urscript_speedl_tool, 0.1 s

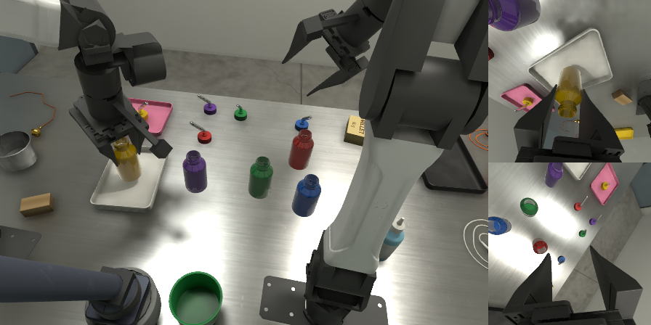R 112 310 489, -45 87 22, -62 -48 62, 70. L -201 447 411, -17 97 17, -72 0 -69, 44. Camera 527, 3 74 67, 100 -4 0

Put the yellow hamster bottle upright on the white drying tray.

speedl(in_tool([0.000, 0.000, 0.000, 0.00, 0.00, 0.00]), a=5) # right
rq_move(19) # right
speedl(in_tool([0.007, -0.003, 0.027, 0.04, 0.01, -0.01]), a=5) # left
rq_move(122) # left
